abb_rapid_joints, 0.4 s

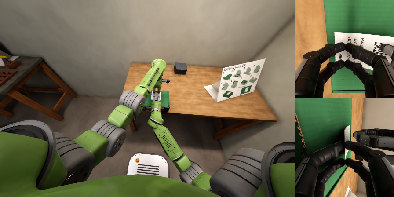R joints -37 -21 26 97 -27 -61 65, 544 -22 109, 90 0 -44, 44 0 90, 0, tips 18 -6 147, 18 7 147, -18 7 146, -18 -7 146. L joints -21 38 38 19 40 -116 60, 623 -20 112, 0 -2 -100, -100 0 0, 0, tips 18 7 146, 18 -6 146, -18 -7 146, -18 6 146. Torso joints 728. Base. Camera 105 5 763, 56 5 -83, 9 -100 0
T_ROB_R: MoveAbsJ [-36.9,-21.4,26.3,96.7,-27.3,-60.7,64.5], vmax, fine, tool0;
T_ROB_R: g_MoveTo 0.0;
T_ROB_R: Set_thumb [18.5,-5.8,146.6];
T_ROB_R: Set_index [18.4,6.9,146.9];
T_ROB_R: Set_middle [-18.4,6.8,146.5];
T_ROB_R: Set_ring [-18.4,-6.7,146.1];
T_ROB_L: MoveAbsJ [-21.5,37.8,38.3,18.7,39.6,-116.0,60.4], vmax, fine, tool0;
T_ROB_L: g_MoveTo 0.0;
T_ROB_L: Set_thumb [18.1,7.0,145.7];
T_ROB_L: Set_index [18.4,-6.0,145.7];
T_ROB_L: Set_middle [-18.4,-6.6,146.0];
T_ROB_L: Set_ring [-18.4,6.3,145.8];
Set_torso [728.5];
Set_base [0.0,0.0,0.0];

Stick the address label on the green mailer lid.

T_ROB_R: MoveAbsJ [-36.8,-21.3,26.3,96.5,-27.2,-60.5,64.4], vmax, fine, tool0;
T_ROB_R: Set_thumb [18.4,-1.4,144.6];
T_ROB_R: Set_index [18.4,1.0,144.4];
T_ROB_R: Set_middle [-18.4,3.7,145.3];
T_ROB_R: Set_ring [-18.4,-4.5,144.5];
T_ROB_L: MoveAbsJ [-21.6,37.1,34.1,19.8,36.8,-110.4,57.5], vmax, fine, tool0;
T_ROB_L: Set_thumb [18.1,4.4,144.7];
T_ROB_L: Set_index [18.4,-3.3,144.6];
T_ROB_L: Set_middle [-18.4,-3.0,144.8];
T_ROB_L: Set_ring [-18.4,2.6,144.0];
Set_base [-0.1,0.0,0.0];
